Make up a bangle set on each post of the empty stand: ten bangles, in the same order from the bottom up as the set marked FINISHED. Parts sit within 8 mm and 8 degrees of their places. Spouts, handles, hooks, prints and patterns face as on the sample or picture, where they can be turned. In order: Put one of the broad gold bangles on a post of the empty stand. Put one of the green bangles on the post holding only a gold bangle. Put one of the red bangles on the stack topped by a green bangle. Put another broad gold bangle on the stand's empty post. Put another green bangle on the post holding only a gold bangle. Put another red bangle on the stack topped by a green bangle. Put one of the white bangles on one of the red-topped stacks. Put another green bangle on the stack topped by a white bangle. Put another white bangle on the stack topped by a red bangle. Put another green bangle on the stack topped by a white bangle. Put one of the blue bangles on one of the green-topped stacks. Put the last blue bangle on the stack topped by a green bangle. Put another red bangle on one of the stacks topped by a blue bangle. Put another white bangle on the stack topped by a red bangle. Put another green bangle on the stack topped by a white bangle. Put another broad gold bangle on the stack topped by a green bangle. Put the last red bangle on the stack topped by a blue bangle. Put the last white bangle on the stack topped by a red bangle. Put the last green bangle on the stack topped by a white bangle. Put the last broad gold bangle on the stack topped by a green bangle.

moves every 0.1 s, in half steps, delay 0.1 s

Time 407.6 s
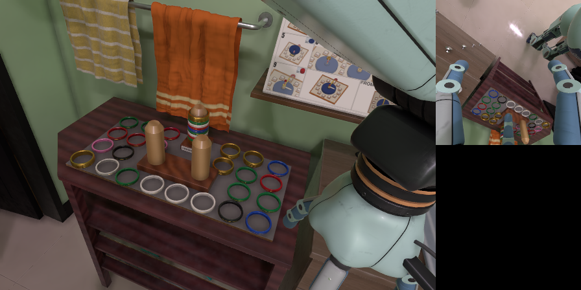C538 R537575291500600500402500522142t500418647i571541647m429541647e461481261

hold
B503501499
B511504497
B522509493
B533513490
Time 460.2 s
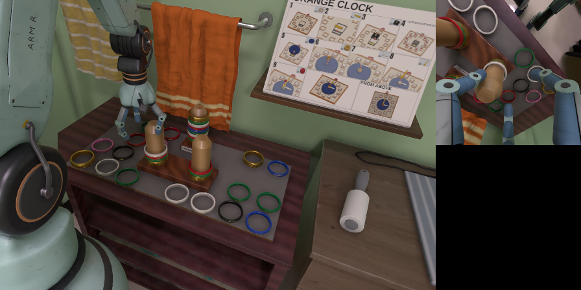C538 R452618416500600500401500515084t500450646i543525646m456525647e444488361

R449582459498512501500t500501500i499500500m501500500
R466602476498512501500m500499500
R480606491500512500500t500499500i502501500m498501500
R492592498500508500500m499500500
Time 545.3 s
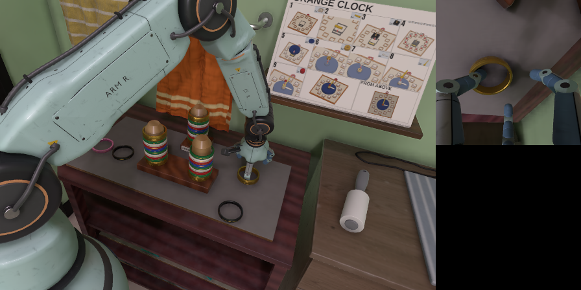C538 R540652422509594532526467591085t500450646i544525647m456525647e493522372

R499470503493494500500
R498480497486488499500
R496494490478480502500
R497504483473476502500
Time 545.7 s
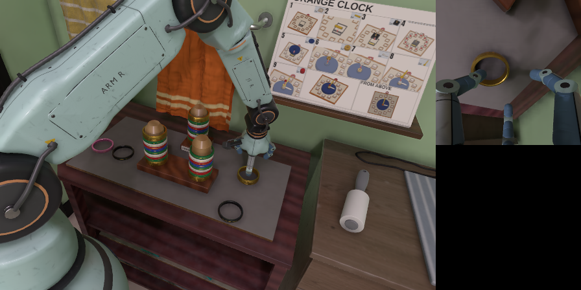C538 R540646422507597525520474595085t500450646i544525647m456525647e490520372

R496512479472476503500
R495514477473476505500
R496516482479480504500
R497512488485484502500
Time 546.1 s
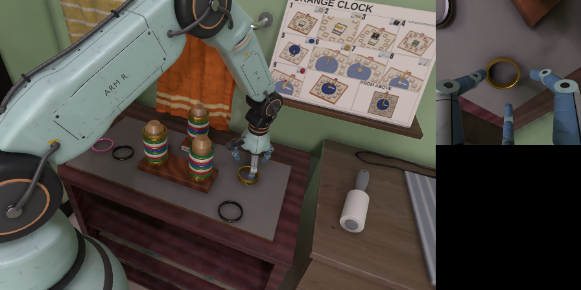C538 R539648418502600508504492600085t500450646i544525647m456525647e491523374

R496506493489490502500
R498504497
R499502498
hold
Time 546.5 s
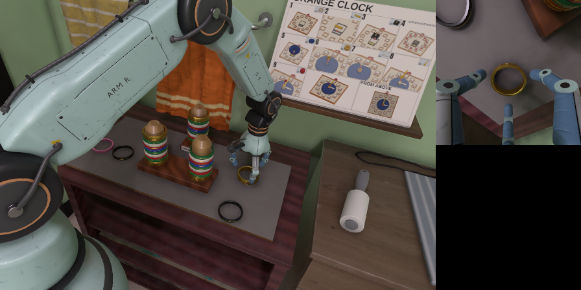C538 R538650416500600500496500600085t500450646i544525647m456525647e491525376

hold
hold
R501516502t500503500i497499500m503498500
R500530504t500506500i492496499m508496499
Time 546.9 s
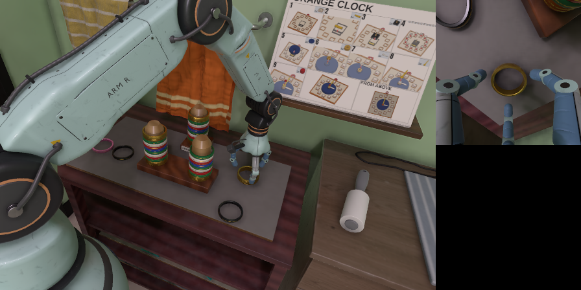C538 R538650416500600500497500600085t500450646i544525647m456525647e491525375

R500530504i496498500m504498500
R500520500t500505500i496497500m504497500
R499510498t500505500i497498500m503498500
Rt500502500
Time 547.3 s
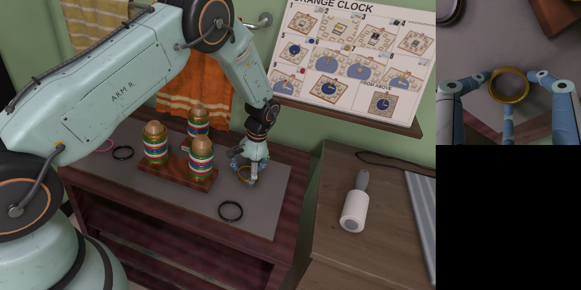C538 R538656416500600500496500600071t500457646i538522647m462522646e493529377

R500502500t500505499i492496499m507496499
R500498500t500508499i488493498m512493498
R500484500
R497462499
R489432497
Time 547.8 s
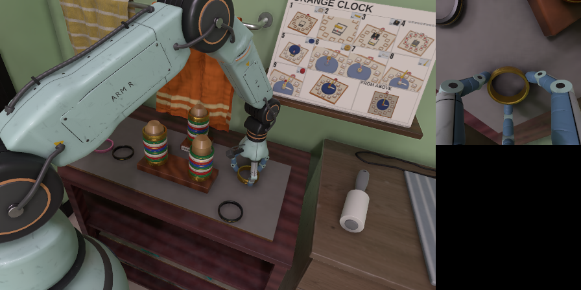C538 R538654416500600500497500600068t500457646i536520647m463521646e492528377

R482408497
R472398496
R464398494
R454402493
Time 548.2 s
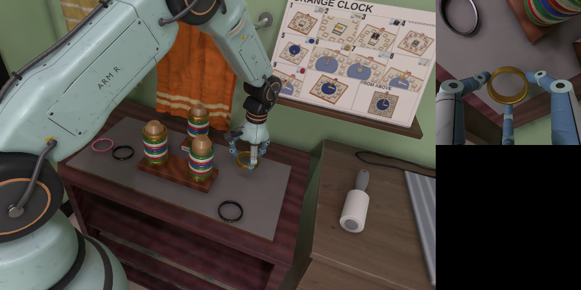C538 R535637416501600501497499600068t500457647i536520647m464521646e486515372

R444410492
R432420493
R421432490
R410450487
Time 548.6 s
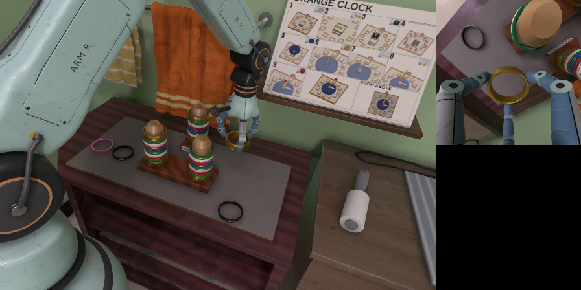C538 R520615414501600501497500600068t500457647i536520647m464521646e470497363

R404470486
R420492488
R441506492
R467508497
